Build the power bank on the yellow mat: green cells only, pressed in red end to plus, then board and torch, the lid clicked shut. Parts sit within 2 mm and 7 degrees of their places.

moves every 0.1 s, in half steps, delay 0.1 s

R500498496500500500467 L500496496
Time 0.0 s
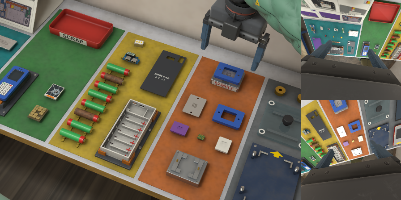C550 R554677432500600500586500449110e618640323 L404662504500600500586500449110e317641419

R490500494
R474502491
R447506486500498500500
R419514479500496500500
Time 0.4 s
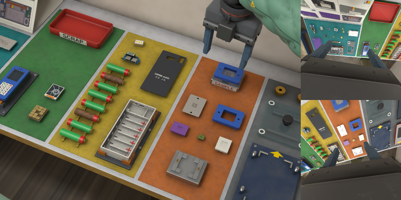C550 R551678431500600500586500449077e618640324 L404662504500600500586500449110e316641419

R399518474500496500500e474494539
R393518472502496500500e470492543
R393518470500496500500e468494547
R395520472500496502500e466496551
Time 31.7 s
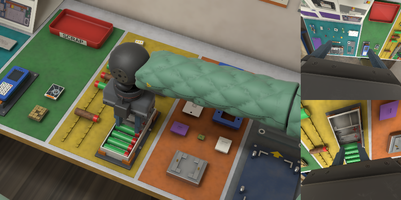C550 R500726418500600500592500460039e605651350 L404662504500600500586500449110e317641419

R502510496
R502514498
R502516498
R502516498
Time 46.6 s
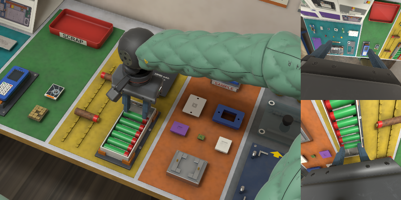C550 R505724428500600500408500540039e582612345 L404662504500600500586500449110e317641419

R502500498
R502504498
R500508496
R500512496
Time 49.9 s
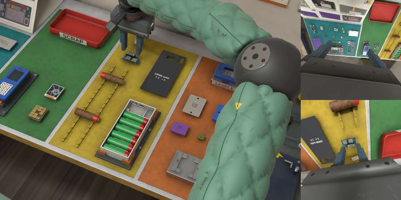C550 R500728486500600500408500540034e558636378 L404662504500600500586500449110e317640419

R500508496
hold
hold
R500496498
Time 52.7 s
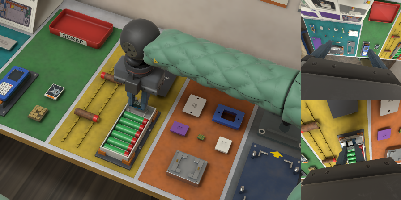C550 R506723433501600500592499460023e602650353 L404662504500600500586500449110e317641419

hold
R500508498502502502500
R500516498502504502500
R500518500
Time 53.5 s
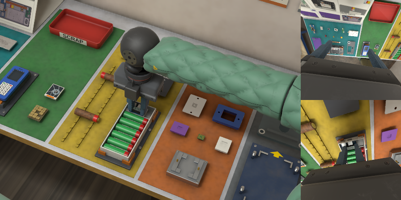C550 R505729433500600500591500458023e602653354 L404662504500600500586500449110e317641419

R500500498
hold
hold
R500498498500502500510
R500498498500502500507
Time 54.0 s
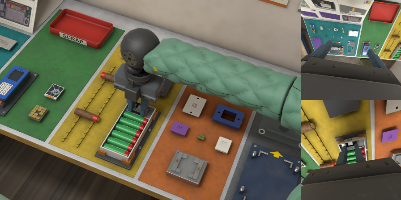C550 R505729433500600500591500458023e603654354 L404662504500600500586500449110e317641419

hold
hold
R500496498
R500480498
R502464502500498500500
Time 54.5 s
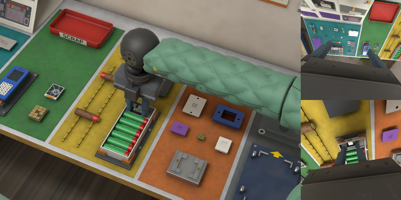C550 R505729433500600500590500457030e602654354 L404662504500600500586500449110e317641419

R501460524500496500500
R500466554500494500507e469498531
R501480582500492500500e456508546
R502492598500488500500e450520556
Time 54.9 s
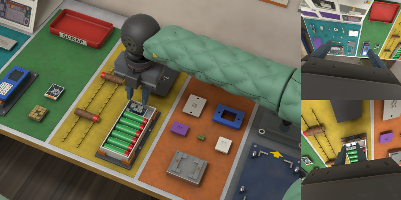C550 R505722439500600500592500460030e600651356 L404662504500600500586500449110e317641419

R502498604502488500500
R502498602502488498500
R502496604502488498500
R500496606502488500500
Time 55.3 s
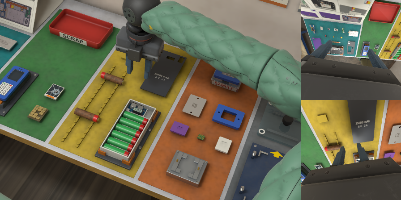C550 R506722462500600499595500468037e589655367 L404662505500600500586500449110e317641419

R502498606502488500500
R502498602502488500500e417528561
R502504602502490500500
R500510594502490500500
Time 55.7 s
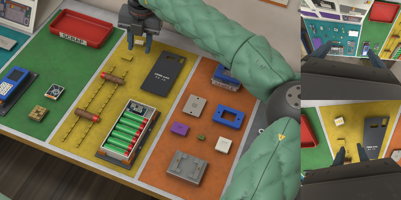C550 R506722485500600499597500476037e575660378 L404662504500600500586500449110e317641419

R499518566
R500520536
R503512514
hold
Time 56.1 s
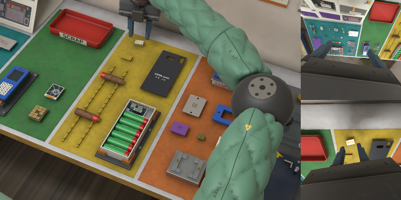C550 R506726500499600499598500481037e563665386 L404662505500600500586500449110e317641419

R502496498502500498500
hold
R498500498
R500510498
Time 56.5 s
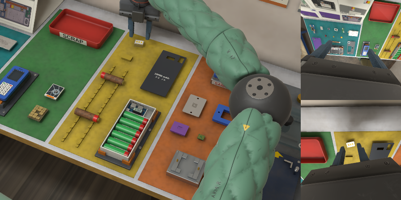C550 R506726501500600500598500481037e563665386 L404662504500600500586500449110e317641418

R500522496
R500526496
R500522496502500500479
R500510496
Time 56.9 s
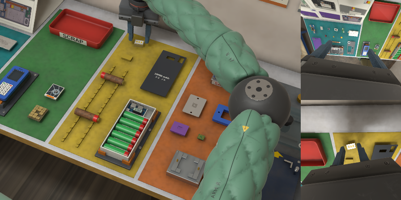C550 R506731501500600500598500481037e563668387 L404662504500600500586500449110e317641419

hold
R500496498
hold
hold
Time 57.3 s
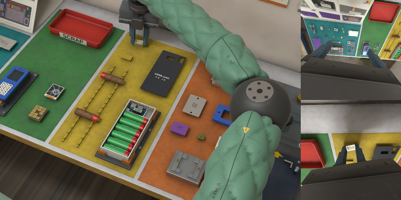C550 R506732501500600501598500481026e563668387 L404662504500600500586500449110e317641418

R500494496
R500478496
R502460494500502500500
R503444472500520500500
R506444444500540500500
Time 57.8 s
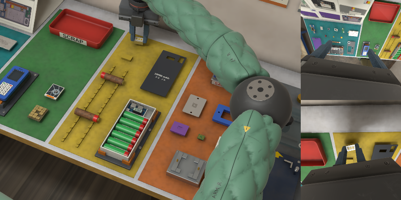C550 R506728501500600501598500480026e563666386 L404662504500600500586500449110e317641419

R510460416500562500500e547462466
R512482394498580502500e560464456
R513494386498588502500
R511498386500588502500
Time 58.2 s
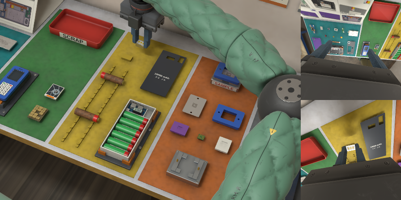C550 R507721484501600501581500441026e576656377 L404662504500600500586500449110e317641418

R511500386498586500500
R511498384498588500500e548464448
R511496384498590502500e542460448
R513496386500588502500e540462446
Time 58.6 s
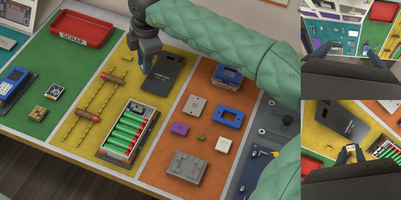C550 R509721461501600501528500404026e590647363 L404662504500600500586500449110e317641419

R513498390500584500500e534464447
R510500400498574500500e526466453
R507506426498546502500
R504510450498520502500
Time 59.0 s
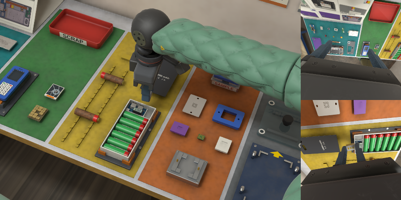C550 R512721438501600500468501405026e598637350 L404662504500600500586500449110e317641419

R503506474
R500500490
hold
hold
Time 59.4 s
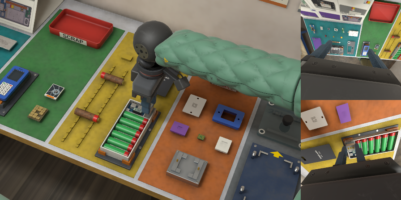C550 R512723431500600499460499408026e601636346 L404662505500600500586500449110e317641419

R500504498
R502512500502500500500
R504516500
R504512500
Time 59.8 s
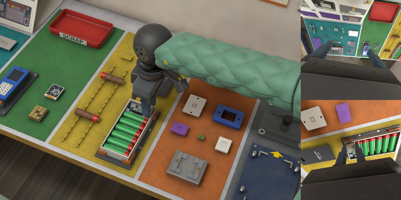C550 R512725432500600500460500408026e601637347 L404662504500600500586500449110e317641419

R504508500
R504506498
R502504498
R502500498500500500510
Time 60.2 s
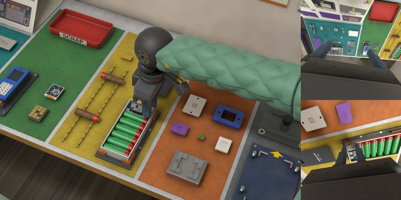C550 R513727432500600500460500408026e601638347 L404662504500600500586500449110e317641419

R500498498500500500507
hold
hold
hold
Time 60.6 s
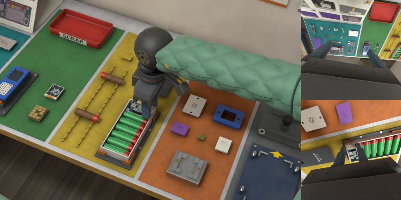C550 R513727432500600500460500408033e601639347 L404662504500600500586500449110e317641419

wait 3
R502488498
R502478500502498500500
R504470510502484500500
R507470524500464500540e491510518
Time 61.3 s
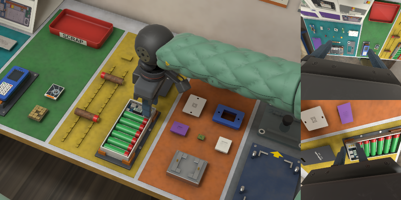C550 R513725432500600500461500408033e601638347 L404662504500600500586500449110e317641419

R514480547500438500540e489528530
R517492565500416500540e488548542
R519498573500406500540e486558547
R521498575500402500526e482554547
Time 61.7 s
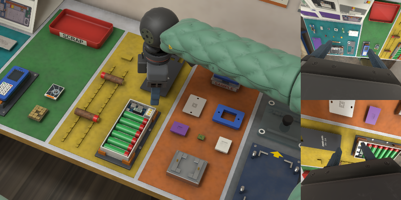C550 R516721444500600500511500401071e601642350 L404662504500600500586500449110e317641419

R521498573502402500500e478548545
R519496571502404500500
R519496571502406500500
R517500567502418500500
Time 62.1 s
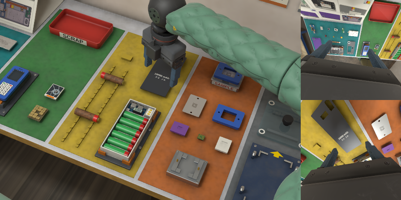C550 R521721461500600500574500433086e597651358 L404662504500600500586500449110e317641419

R514508551502450498500
R511512534502478498500
R505506516
hold
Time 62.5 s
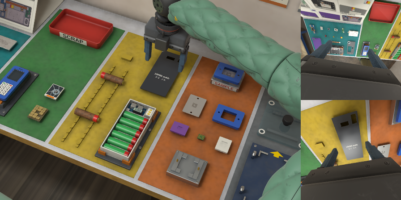C550 R523724471500600500591500460086e593658364 L404662505500600500586500449110e317641419

R500496496500500500500
hold
R500500498
R502508498
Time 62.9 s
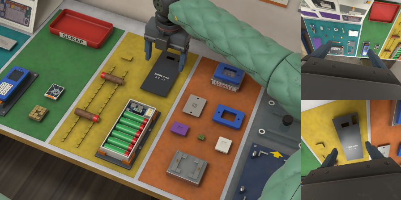C550 R523724471500600500592500460086e593658365 L404662504500600500586500449110e317641419

R502518498
R502528496
R502534496e494522512
R502528496
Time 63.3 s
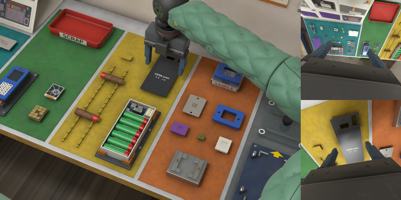C550 R523729471500600500591500460086e593661365 L404662504500600500586500449110e317641419

R500518498
R500508498
hold
R500496496500500500477
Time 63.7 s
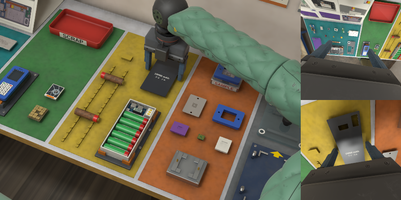C550 R523733471500600500591500460086e594662366 L404662504500600500586500449110e317641419

hold
hold
hold
R502494498
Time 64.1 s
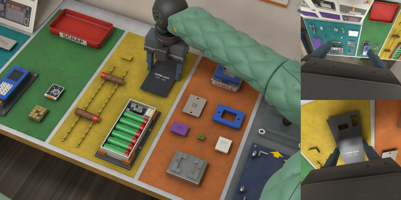C550 R523733471500600500591500460073e594662366 L404662504500600500586500449110e317641419

R502480498
R498464494
R489448474
R480442449
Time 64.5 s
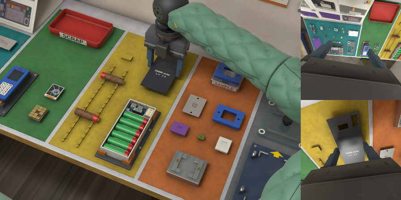C550 R523728470500600500591500460073e594661365 L404662504500600500586500449110e317641419

R469460425
R460484406e519484477
R458498398e519488477
R456498400e517494481
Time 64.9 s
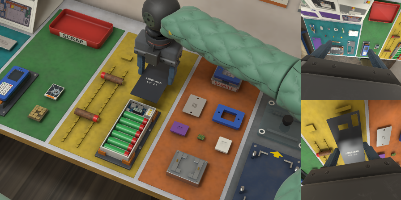C550 R516722453500600501591500460073e598654359 L404662504500600500586500449110e316641418

R456498400e517494481
R454498396e513490483
R458498398e511492484
R460500404e508496488
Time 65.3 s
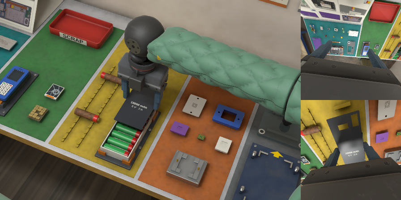C550 R506722432500600501591500460073e603650353 L404662504500600500586500449110e317641419

R469504429e504500496
R480510453e500506504
R493506480
R498502492
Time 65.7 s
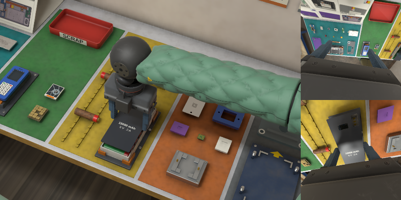C550 R501723419500600500592500460073e604648350 L404662504500600500586500449110e317641419

hold
hold
R500504498
R500512498
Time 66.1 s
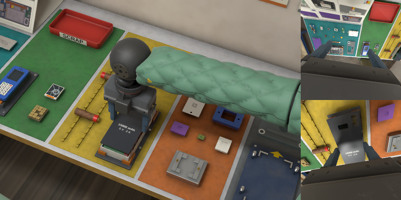C550 R501724419500600500591500460073e604649350 L404662504500600500586500449110e317641419

R500514498
R500510498502498500510
R500504496502498500507
hold
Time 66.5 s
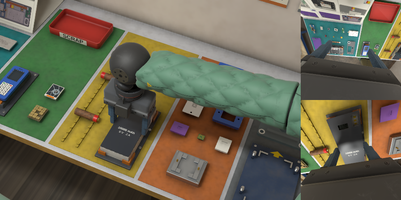C550 R500727419500600500592500460076e605650350 L404662504500600500586500449110e317641419

hold
R500496498
R500488498
R502480498500500502466
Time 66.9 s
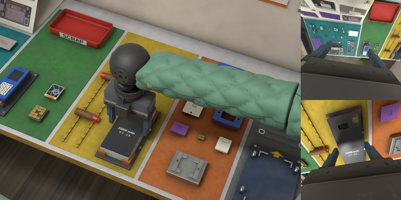C550 R500727419500600501592500460080e605651350 L404662504500600500586500449110e317641419

R502484498
R500494498500500500500
hold
R500498498
